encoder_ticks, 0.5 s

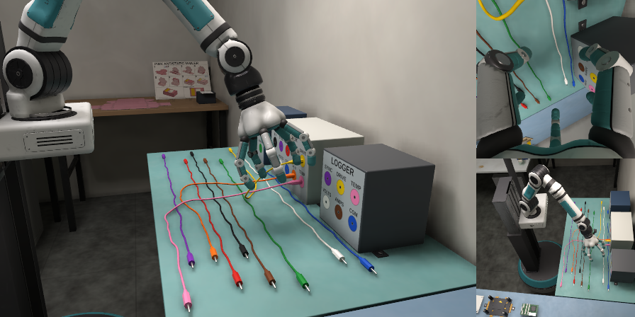R joints 33 25 114 -18 18 59, 535 -339 133, 29 -30 -91, 17 -92 36, 124, tips 0 -70 147, 66 -21 147, 41 57 146, -41 57 147, -66 -22 146. Torso joints 666. Base. Camera 184 -1027 393, 33 90 -29, 94 -35 -1
2426,2327,3343,1847,2256,2724,124,0,-70,147,66,-21,147,41,57,146,-41,57,147,-66,-22,146,666,0,0,2048

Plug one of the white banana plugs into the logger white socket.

2478,2528,3021,1900,2625,2397,125,0,-70,147,67,-21,147,41,57,146,-42,57,147,-67,-22,146,666,0,0,2048
